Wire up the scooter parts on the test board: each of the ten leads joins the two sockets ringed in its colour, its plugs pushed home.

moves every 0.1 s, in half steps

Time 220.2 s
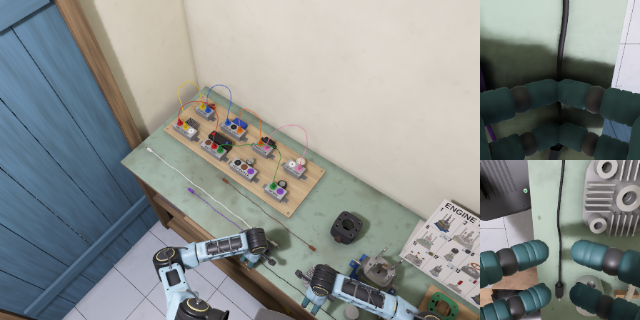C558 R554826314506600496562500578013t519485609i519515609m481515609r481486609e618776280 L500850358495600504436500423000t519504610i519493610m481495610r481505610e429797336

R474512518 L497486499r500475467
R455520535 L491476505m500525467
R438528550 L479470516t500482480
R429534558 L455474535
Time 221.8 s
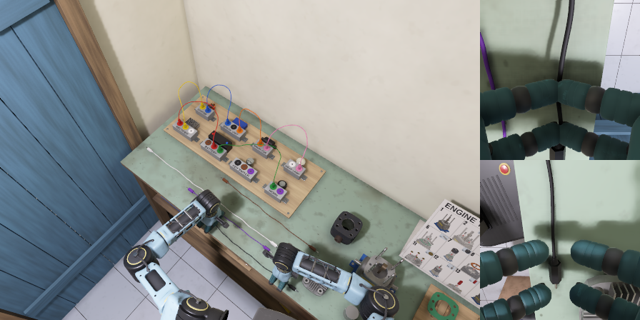C558 R528838335506600496563500578013t519485609i519515609m481515609r481486609e591782298 L458845393495600504436500423000t519504609i519493610m481495610r481505610e411781332

L491498505
hold
hold
hold
R495512498500502500500
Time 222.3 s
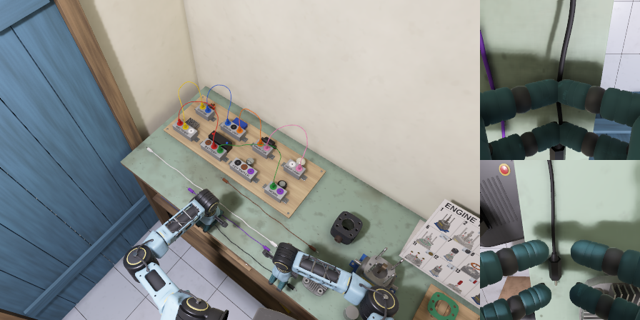C558 R528838336506600496563500578013t519485609i519515609m481515609r481486609e591783299 L457845393495600504436500423000t519504609i519493610m481495610r481505610e411781332

R489528497500504500500e488506502
R485550497500508500500
R487564496500508500500
R489556497
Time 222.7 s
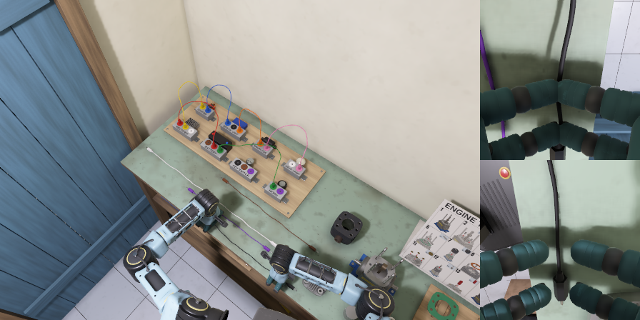C558 R526845335506600495566500575013t519485609i519515609m481515609r481486609e588785298 L457845393495600504436500423000t519504609i519493610m481495610r481505610e411781332

R496538497
R499518498
R501510497
hold
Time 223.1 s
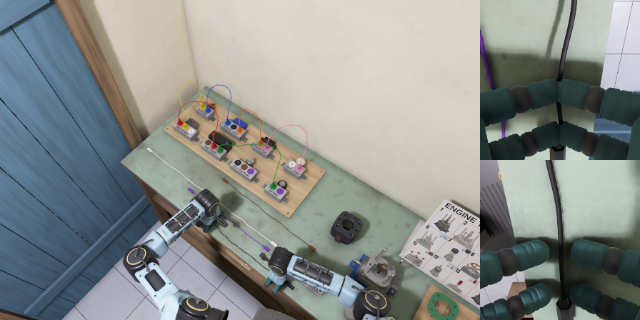C558 R525850335506600495566500575013t519486609i519515609m481515609r481486609e587787298 L457845393495600504436500423000t519504609i519493610m481495610r481505610e411781332

hold
Ri500500501
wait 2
Rt500504501i500496501m500495500r500505501
hold
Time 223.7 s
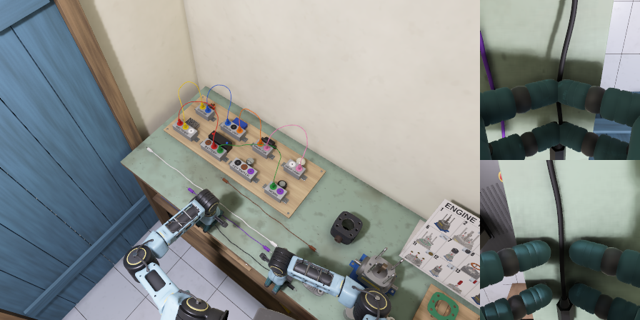C558 R525850335505600495566500575009t519488609i519513609m481513609r481487609e587787298 L457845393495600504436500423000t519504609i519493610m481495610r481505610e411781332

Rt500504501i500496501m500495500r500505500
Rt500505501i500496501m500495500r500505500
Ri500496501m500495500r500505500
Rt500505500i500495500m500495500r500505500
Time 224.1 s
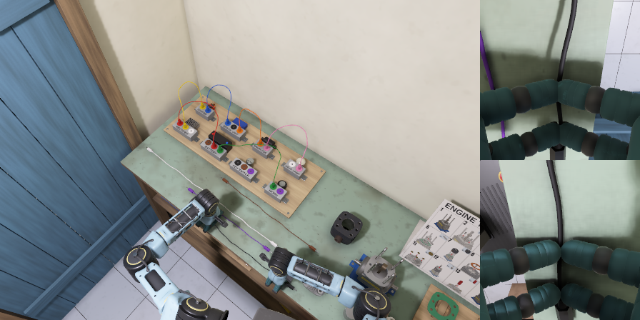C558 R525850335505600495566500575000t519493609i519508609m481508609r481493610e587787298 L457845393495600504436500423000t519504609i519493610m481495610r481505610e411781332

Rt500505501i500495501m500495500r500505500
Rt500505500i500495500m500494499r500506499
Rt500505500m500494499r500506499
Rt500505499i500494499m500497498r500504498
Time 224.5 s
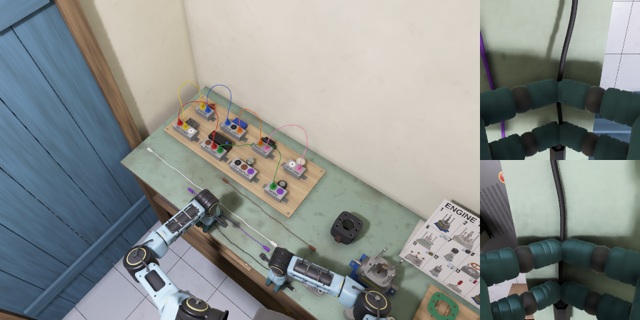C558 R525850335505600496566500575000t519496610i519508610m481507612r481494612e587787298 L457845393495600504436500423000t519504609i519493610m481495610r481505610e411781332

Ri500496499m500498497r500502497
Rt500508492i500487489m500486487r500514487
Rt500515485i500478477m500477475r500523475
Rt500518478i500474467m500473465r500527465
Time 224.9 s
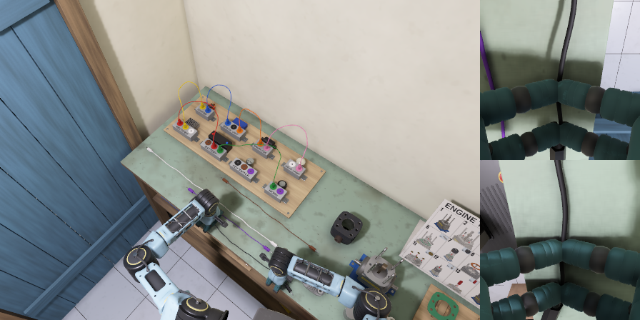C558 R525850336505600496566500575000t519496609i519507609m481505610r481495610e587787298 L457845393495600504436500423000t519504609i519493610m481495610r481505610e411781332

R502490499m500474466 L502484499
R503464501500502500500t500518480 L504460500
R501434506507498505500 L512434505503494494500
R500414513519494515500 L524418512508482485500
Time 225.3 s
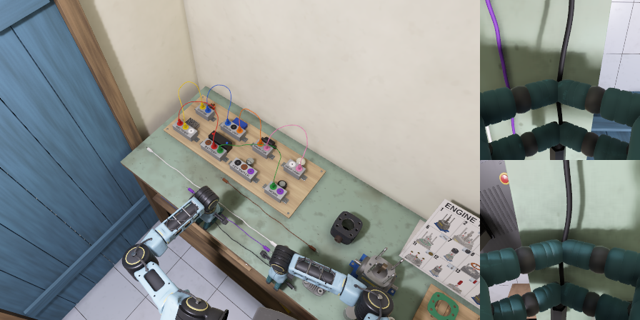C558 R525845336504600497567500575000t519497609i519507609m481505610r481496610e588786298 L458840394495600505436501423000t519504609i519493610m481495610r481505610e411779332

R499406521530488527500e557470488 L534414518513472477500
R500404530537480537500 L540414524518468475500e491478500
R500408534541476544500 L544420529524466472500
R501412536543472547500 L550426530525464471500
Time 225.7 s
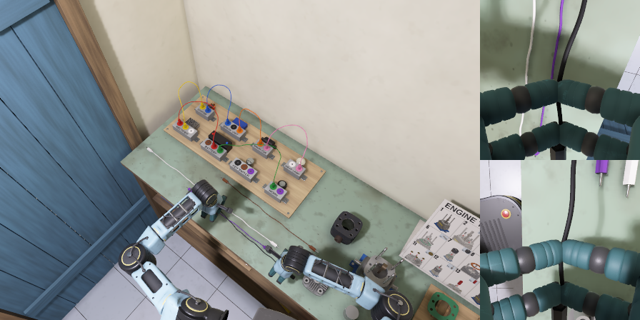C558 R524828342481596518558496581000t519497609i519507609m481505610r481496610e599781295 L465824399509598517455519413000t519504609i519493610m481495610r481505610e409775332

R503416539543474552500 L552428534527464465500
R503416544542478555500 L558428537527464461500
R505418549538484555500r500525467 L562430540526462455500
R506420555535492554500 L563432542526462450500
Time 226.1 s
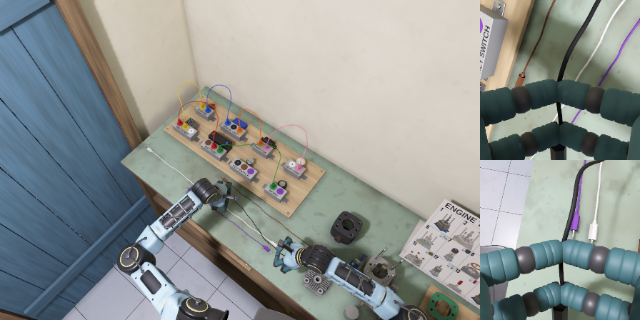C558 R524815349453582533550493587000t519497609i519507609m481505610r481496610e610783286 L474813405523592533478538410000t519504609i519493610m481495610r481505610e409775332

R510426558531500551500 L563434544523464445500
R510432558527510547500 L563436542519464442500
R510438558523518540500 L562442540516466440500
R512444557519524535500 L559446539512466437500
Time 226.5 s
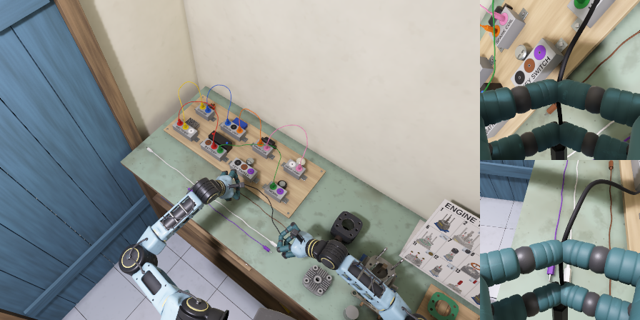C558 R525801361434558548556494583000t519497609i519507609m481505610r481496610e612787281 L486801415543574552516550415000t519504609i519493610m481495610r481505610e410776332

R511450555516530530500e494514497 L557450540510468436500
R511454555516536526500e489514501 L554454539505468436500
R511458555516540521500 L552458538503468437500
R510462553514544518500 L552460538502466438500
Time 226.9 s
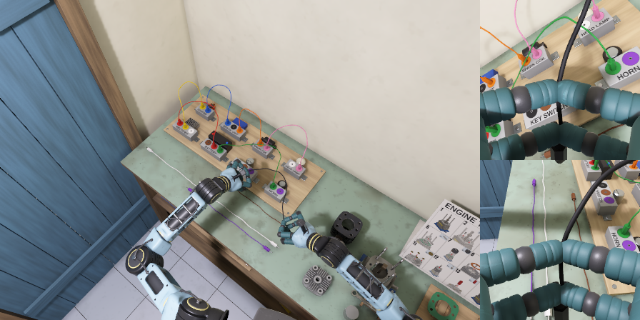C558 R527793372439544566572497569000t519497609i519507609m481505610r481496610e611789281 L496793422556554563549540423000t519504609i519494610m481495610r481505610e413782333

R508466554515546515500 L551464537502466438500
R510468553515548512500 L551468537499464437500
R509472552517546511500 L548474536499466442500
R509476547516540510500 L546480532498468449500e569560507
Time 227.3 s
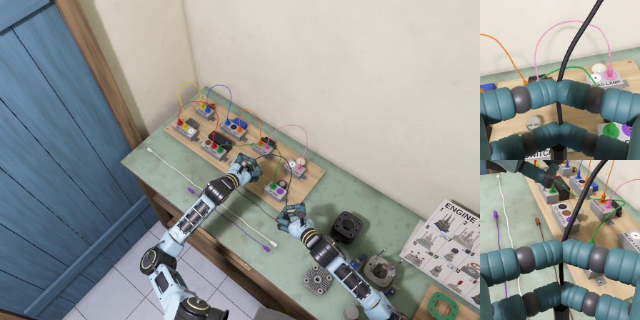C558 R528788382456533583588498548000t519497609i519507609m481505610r481496610e603795283 L504787429557534575574517435000t519504609i519494610m481495610r481505610e422792335

R507482539516530510500 L542484528500472457500
R506488533516520510500 L535490524503476467500
R504492525516512510500 L529494516503480476500
R503496519513506507500 L522496511503486485500
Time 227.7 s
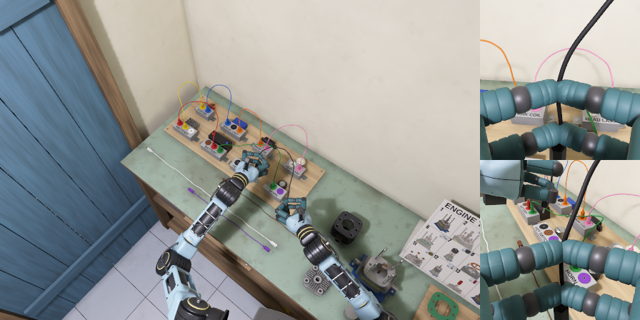C558 R529786388464524590593499537000t519497609i519507609m481505610r481496610e596800284 L509785434552523582584502446000t519504609i519494610m481495610r481505610e433800335

R503496510 L514498506502490490500
R502498504504502503500 L507498501
hold
hold
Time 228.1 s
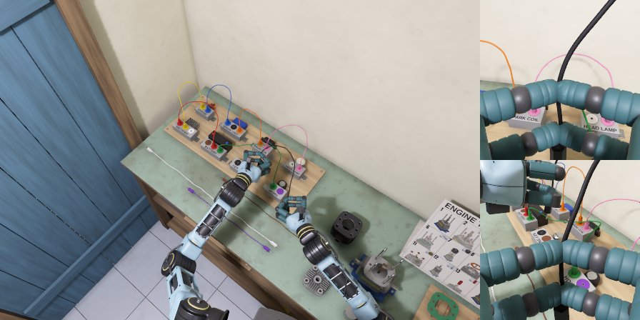C558 R530785389464521591593500536000t519497609i519507609m481505610r481496610e595801284 L511785435550521584586500449000t519504609i519494610m481495610r481505610e437802335

hold
hold
hold
hold
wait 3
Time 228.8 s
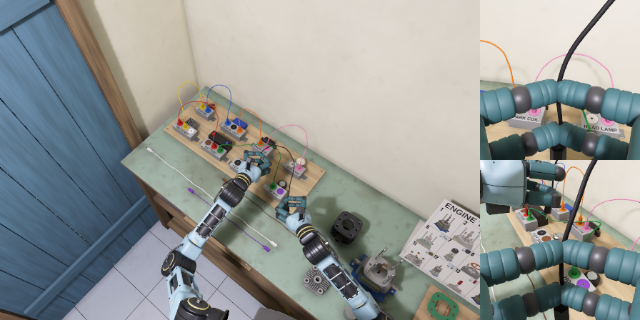C558 R529785389464521591593500536000t519497609i519507609m481505610r481496610e595801284 L511785435550521584586500449000t519504609i519494610m481495610r481505610e437802335

hold
hold
hold
hold
